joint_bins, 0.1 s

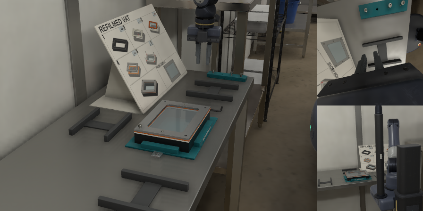R joints 19 45 73 0 61 66, 553 -164 960, 1 0 -100, -100 -9 -1, 22. Torso joints 533. Base. Camera 220 1150 1382, 33 -85 -40, -94 -35 -1

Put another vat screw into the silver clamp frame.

138 133 121 128 129 125 52 128 128 128 128
